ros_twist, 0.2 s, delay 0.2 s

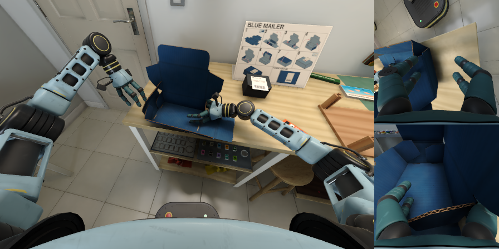R 542 -37 829, 33 89 -33, 94 -34 1, 96, tips 19 -56 131, 19 56 131, -19 55 131, -19 -57 130. L 540 225 890, -22 -35 -91, 48 78 -41, 67, tips 18 41 131, 19 -42 131, -19 -41 132, -19 42 131. Base. Head 0 53. Camera 125 0 1266, 60 0 -80, 0 -100 0

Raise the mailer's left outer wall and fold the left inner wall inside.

right_twist: {linear: {x: 0.000, y: 0.000, z: 0.000}, angular: {x: 0.00, y: 0.00, z: 0.00}}
right_gripper: {position: 0.095}
right_thumb: {thumb_x: 0.000, thumb_y: 0.000, thumb_z: 0.000}
right_index: {index_x: 0.000, index_y: 0.000, index_z: 0.000}
right_middle: {middle_x: 0.000, middle_y: 0.000, middle_z: 0.000}
right_ring: {ring_x: 0.000, ring_y: 0.005, ring_z: 0.002}
left_twist: {linear: {x: -0.024, y: 0.000, z: -0.006}, angular: {x: -0.07, y: 0.21, z: 0.65}}
left_gripper: {position: 0.068}
left_thumb: {thumb_x: 0.000, thumb_y: 0.000, thumb_z: 0.000}
left_index: {index_x: 0.000, index_y: 0.000, index_z: 0.000}
left_middle: {middle_x: 0.000, middle_y: 0.000, middle_z: 0.000}
left_ring: {ring_x: 0.000, ring_y: 0.000, ring_z: 0.000}
cmd_vel: {linear: {x: 0.000, y: 0.000}, angular: {z: 0.00}}
head: {pan: 0.00, tilt: 0.00}
